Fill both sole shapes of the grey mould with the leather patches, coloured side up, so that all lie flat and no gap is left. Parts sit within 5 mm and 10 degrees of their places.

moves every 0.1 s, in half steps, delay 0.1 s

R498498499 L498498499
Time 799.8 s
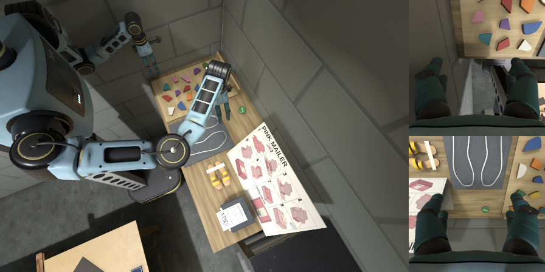C569 R501679351500600500460500592112t519434631i519566631m481566631r481434631e467620283 L415692426500600500540500408112t519566631i519434631m481434631r481566631e347663403

R498490499
R497478498
R497454498
R497430498
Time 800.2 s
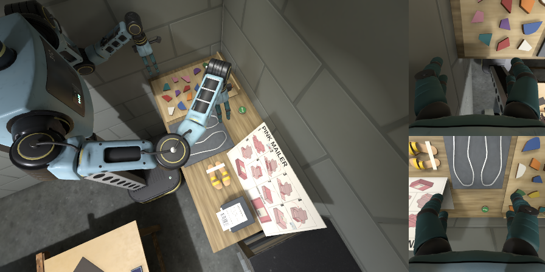C569 R501677351500600500460500592112t519434631i519566631m481566631r481434631e467620283 L415692426500600500540500408112t519566631i519434631m481434631r481566631e347663403

R498412499
R499406497
R499418497
R499434497
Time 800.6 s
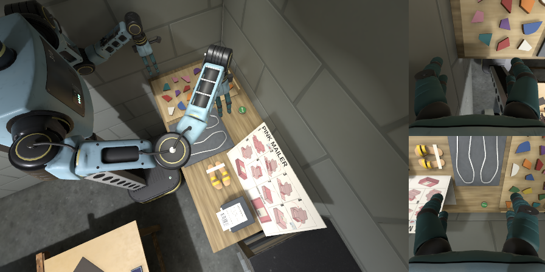C569 R501662351500600500460500592112t519434631i519566631m481566631r481434631e469615282 L415692426500600500540500408112t519566631i519434631m481434631r481566631e347663403

R497454498
R497472498
hold
hold
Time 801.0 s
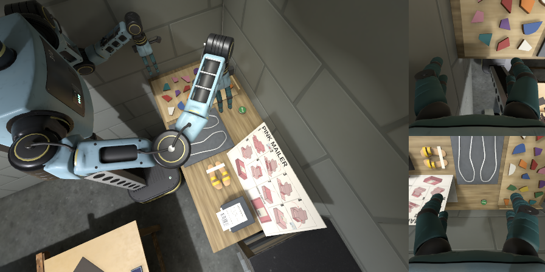C569 R501654351500600500460500592112t519434631i519566631m481566631r481434631e470611282 L415692426500600500540500408112t519566631i519434631m481434631r481566631e347663403

R498498499
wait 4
R496498495
hold
hold
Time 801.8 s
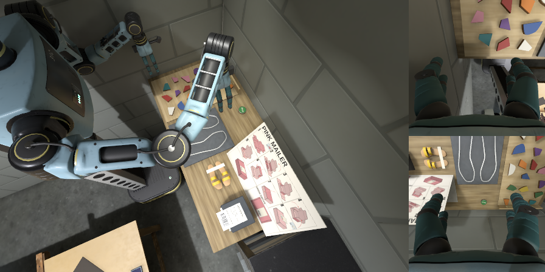C569 R501654351500600500460500592112t519434631i519566631m481566631r481434631e470610282 L415692426500600500540500408112t519566631i519434631m481434631r481566631e347663403

hold
hold
B500500497
B501499489
B502498479
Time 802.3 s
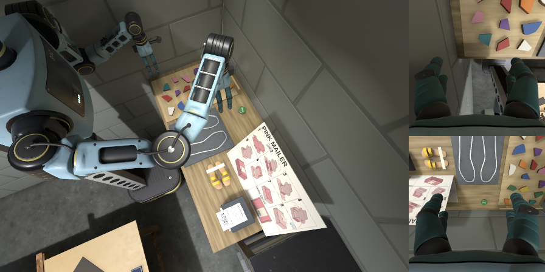C569 R501654350500600500461500592112t519434631i519566631m481566631r481434631e470611282 L416692426500600500539500408112t519566631i519434631m481434631r481566631e347663403

B502497468
B503497458
B504496449
B504495442
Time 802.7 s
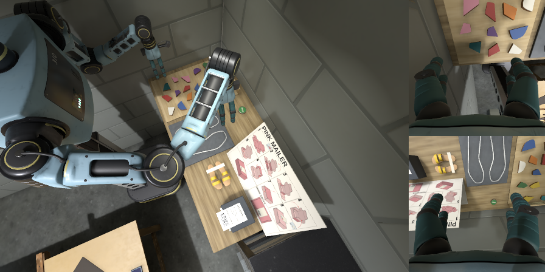C569 R505654335500600500471500596112t519434631i519566631m481566631r481434631e467611272 L428692419500600500529500404112t519566631i519434631m481434631r481566631e356663404

B505494435
B505494429
B505494425
B505494423
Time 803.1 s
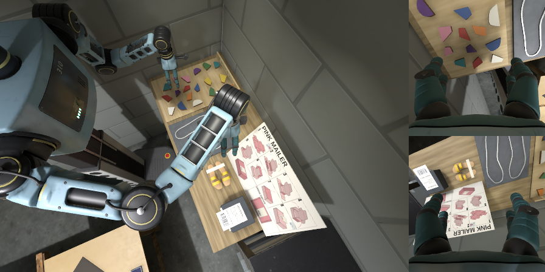C569 R507654304500600500491500600112t519434631i519566631m481566631r481434631e458611251 L450692402500600500509500400112t519566631i519434631m481434631r481566631e375663402

B506494422
R496498499 B506493422
B506493423
B505494427
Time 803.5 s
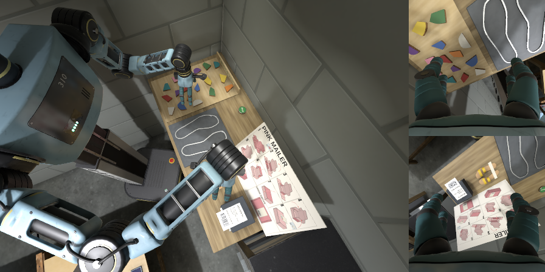C569 R502654269500600500515500599112t519434631i519566631m481566631r481434631e441611229 L469692378500600500485500401112t519566631i519434631m481434631r481566631e396663395

B505495432
B504495438
L496500502 B504495446
B503496454
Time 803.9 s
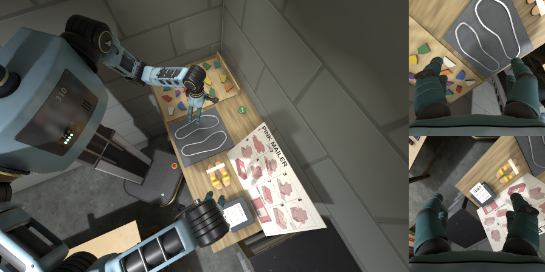C569 R491654240500600500535500594112t519434631i519566631m481566631r481434631e423611213 L481692354500600500465500406112t519566631i519434631m481434631r481566631e414663385

B503497463
B502498473
B501499484
hold
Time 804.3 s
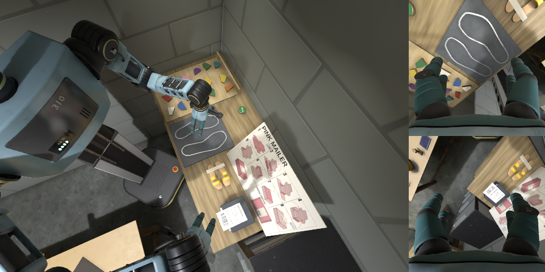C569 R484654226500600500544500590112t519434631i519566631m481566631r481434631e411611206 L485692341500600500456500410112t519566631i519434631m481434631r481566631e422663378

hold
hold
hold
hold
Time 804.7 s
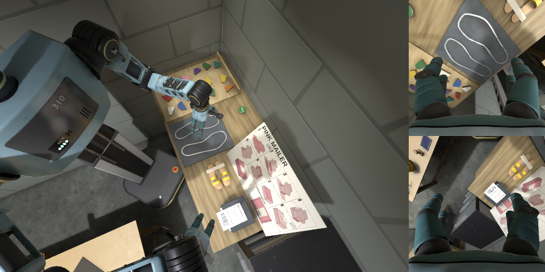C569 R483654227500600500544500590112t519434631i519566631m481566631r481434631e410611205 L485692341500600500456500410112t519566631i519434631m481434631r481566631e423663378

hold
E510499
E534497
E568493
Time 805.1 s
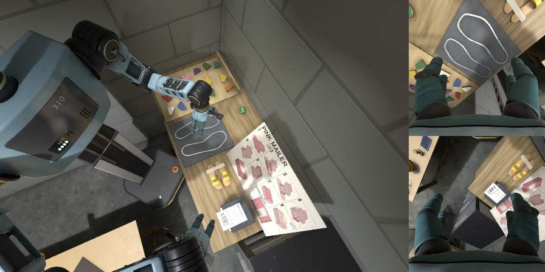C569 R483654226500600500544500590112t519434631i519566631m481566631r481434631e410611205 L485692340500600500456500410112t519566631i519434631m481434631r481566631e423663378

E599490
E619488
E622488
E608489
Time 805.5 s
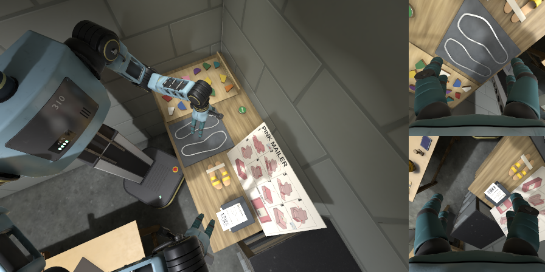C569 R483654226500600500544500590112t519434631i519566631m481566631r481434631e410611205 L485692340500600500456500410112t519566631i519434631m481434631r481566631e423663378

E578492
hold
hold
hold
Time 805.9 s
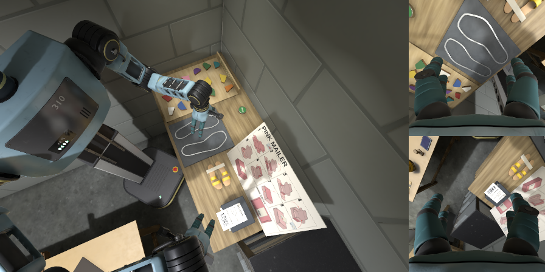C569 R483654226500600500544500590112t519434631i519566631m481566631r481434631e410611205 L485692340500600500456500410112t519566631i519434631m481434631r481566631e423663378

hold
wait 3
L498498499500502500500
L501496489498510499500
L509494471496528495500
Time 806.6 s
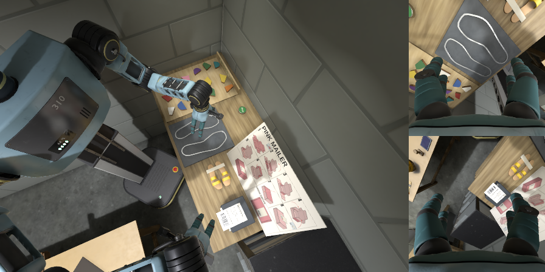C569 R483654226500600500544500590112t519434631i519566631m481566631r481434631e410611205 L485692340500600500455500410112t519566631i519434631m481434631r481566631e423663378

L515490447493552492500e540490510
L518486425491576488500e558482520
L514486412492598486500e573472526
L503490406493616487500e584462530
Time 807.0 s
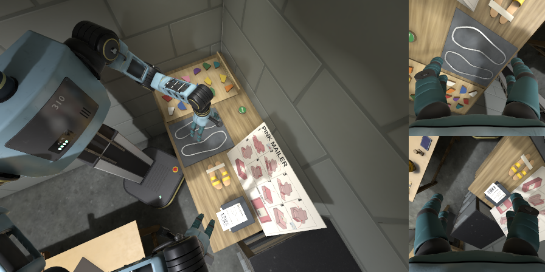C569 R483654226500600500544500590112t519434631i519566631m481566631r481434631e410611205 L488690332503600496433500426112t519566631i519434631m481434631r481566631e429661379

L490502413496632491500e591448533
L477516433497640496500e594434540
L468534467503644504500e592420548
L463550510506638510500e586406556
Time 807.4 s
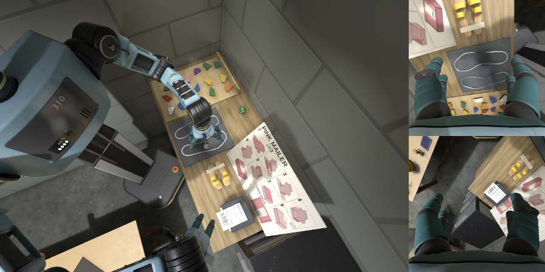C569 R483654226500600500544500590112t519434631i519566631m481566631r481434631e410610205 L487690316504600491400504493112t519566631i519434631m481434631r481566631e445653384

L465562561508628518500e574392561
L471566607508612527500e557384567
L479562648507594533500e537380570
L484550676502572535500e516380570
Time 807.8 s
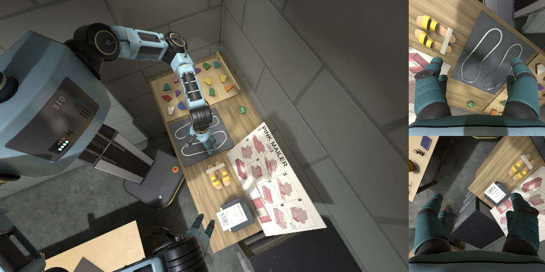C569 R483654226500600500544500590112t519434631i519566631m481566631r481434631e410611205 L481701323491600499426494567112t519566631i519434631m481434631r481566631e458635395

L485538692495552534500e496384571
L484524694489534528500e477396567
L479514686484518521500e461410563
L475506671481506515500e448426558
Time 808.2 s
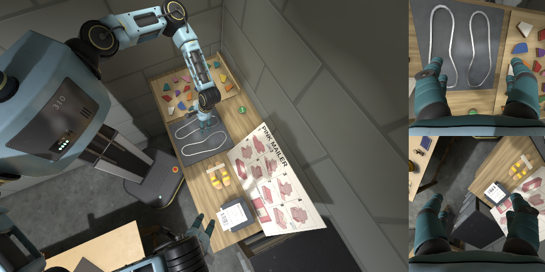C569 R483654227500600500544500590112t519434631i519566631m481566631r481434631e410611205 L478709355472596504458484590112t519566631i519434631m481434631r481566631e459615407

L472504649480498507500
L470502622481494501500
L470502597486492497500
Re503498504 L474502573488492496500e460478524
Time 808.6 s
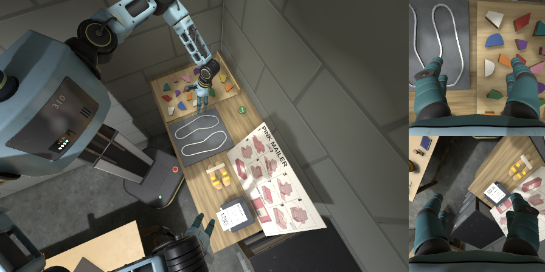C569 R483654227500600500544500590112t519434631i519566631m481566631r481434631e410611205 L474710382466594492460493592112t519566631i519434631m481434631r481566631e449603417

L478502549491494495500
L487500525
hold
hold
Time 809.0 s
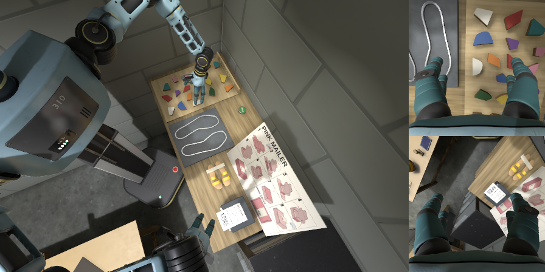C569 R483654227500600500544500590112t519434631i519566631m481566631r481434631e410610205 L471710393469594485457500590112t519566631i519434631m481434631r481566631e443599420

hold
hold
hold
L496498500
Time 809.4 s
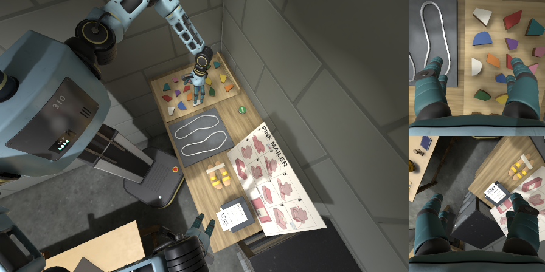C569 R483654227500600500544500590112t519434631i519566631m481566631r481434631e410610205 L470710393469594485457500590112t519566631i519434631m481434631r481566631e442599421

L494496499
hold
L496498498
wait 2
L495496504t500489500i500511500m500511500r500489500
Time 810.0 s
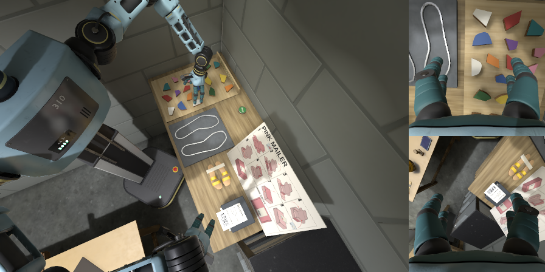C569 R483654227500600500544500590112t519434631i519566631m481566631r481434631e410610205 L470710393469594485457500590112t519566631i519434631m481434631r481566631e442599421

L491496509500502500500t500488500i500512500m500512500r500488500
L483500518t500489500i500511500m500511500r500489500
L478506529500504500500t500489499i500511499m500511499r500489499
L473510538500506500500t500489500i500511500m500511500r500489500
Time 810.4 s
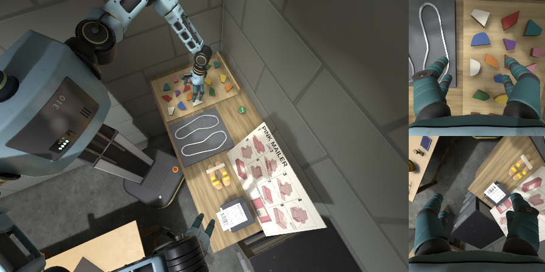C569 R483654227500600500544500590112t519434631i519566631m481566631r481434631e410610205 L469710394469594485457500590094t519555631i519444631m481444631r481556631e441599421

L471514541500506500500t500489500i500511500m500511500r500489500
L469516540500506500500t500488500i500512500m500512500r500488500
L469516540500506500500t500488500i500512500m500512500r500488500
L469516540502506501500t500488500i500511500m500511500r500489500
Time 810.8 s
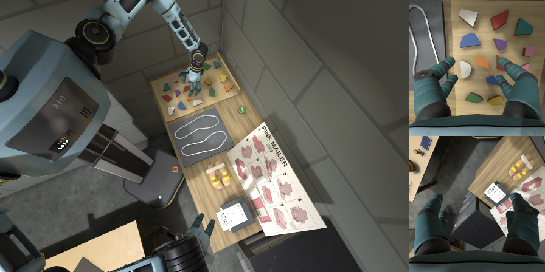C569 R483654227500600500544500590112t519434631i519566631m481566631r481434631e410610205 L465713401469594486460500592069t519542631i519456631m481456631r481544631e440598422

L471518541501506498500t500495500i500512500m500512500r500488500
L472520539501506498500t500495500i500505500m500505500r500495500
L472520539500506500500t500496500i500505500m500505500r500495500
L470522538502506501500t500496499i500504499m500504499r500496499
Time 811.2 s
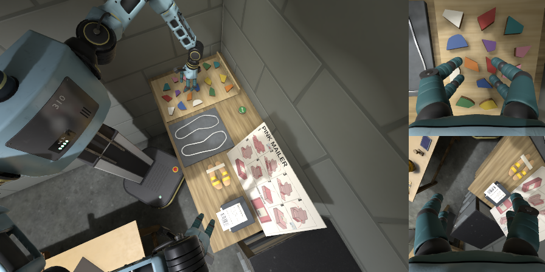C569 R483654227500600500544500590112t519434631i519566631m481566631r481434631e410610205 L460716409468594487464500593047t519532631i519469631m481469631r481531631e439598422

L473522538502506501500t500492498i500512497m500512497r500488497
L475524534500506500500t500497499i500504499m500504499r500496499
L479526530500506500500t500501501i500499501m500499501r500501501
L485526519
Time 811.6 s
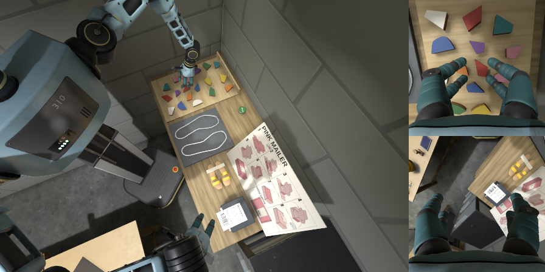C569 R483654227500600500544500590112t519434631i519566631m481566631r481434631e410610205 L455720416467594489467500594032t519525630i519476630m481476630r481524630e441599421

L490522510t500503501
L496514503
L496508500i500499500m500499500r500501500
hold
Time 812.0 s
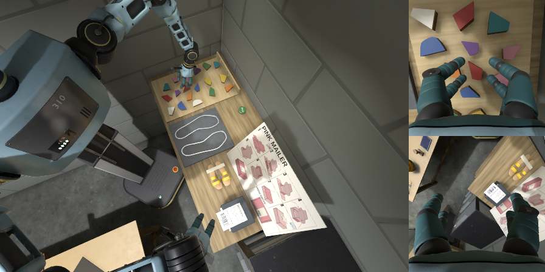C569 R483654227500600500544500590112t519434631i519566631m481566631r481434631e410610205 L453725418467594489469500595040t519528631i519472631m481472631r481528631e443602420

hold
hold
L498508499
L498520499501500498500
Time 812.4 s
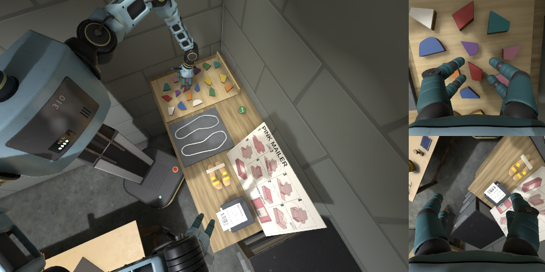C569 R483654227500600500544500590112t519434631i519566631m481566631r481434631e410610205 L453725418467594489469500595041t519528631i519472631m481472631r481528631e444602420

L497536501
L498546499
L498540499
L498524499
